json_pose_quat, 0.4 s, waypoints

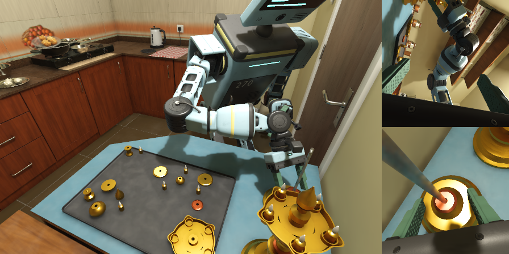R 617 -208 88, 64 -4 -77, -7 -100 -1, 69. L 348 -37 122, 53 -82 21, 2 26 96, 110. Base. Camera 858 -633 578, -77 31 -56, 38 93 -1
{"right": {"position": [0.617, -0.208, 0.088], "rotation": [0.007, 0.939, -0.036, 0.342], "gripper": 0.069}, "left": {"position": [0.348, -0.037, 0.122], "rotation": [0.761, 0.586, 0.226, 0.162], "gripper": 0.110}, "base": [0.000, 0.000, 0.000]}

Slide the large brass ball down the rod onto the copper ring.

{"right": {"position": [0.571, -0.213, 0.124], "rotation": [0.009, 0.939, -0.037, 0.341]}}
